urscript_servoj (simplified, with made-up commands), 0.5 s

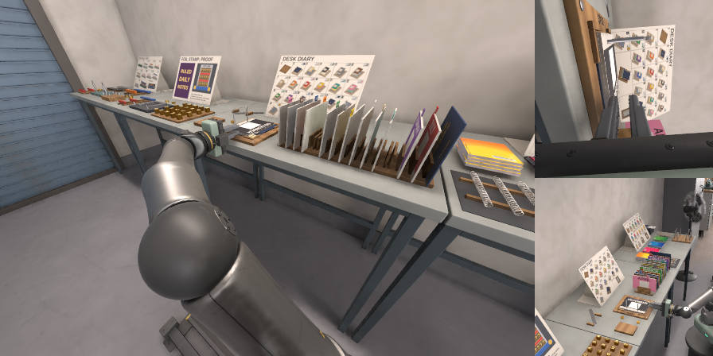R joints -68 34 -52 81 110 -59 13, 661 157 41, 73 -69 0, 0 0 100, 12. Torso joints 76. Base. Head -9 34. Camera 20 137 256, 82 -12 -56, -15 -99 0
servoj([-1.1813, 0.5887, -0.9143, 1.4064, 1.9119, -1.0267, 0.2318])
rq_move(227)
set_torso([0.076])
set_base([0.000, 0.000, 0.0000])
set_head([-0.1508, 0.5942])

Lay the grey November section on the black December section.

servoj([-1.3510, 0.3901, -1.0034, 1.6604, 1.7497, -1.0665, 0.0029])
rq_move(218)
set_base([0.000, 0.000, -0.0001])
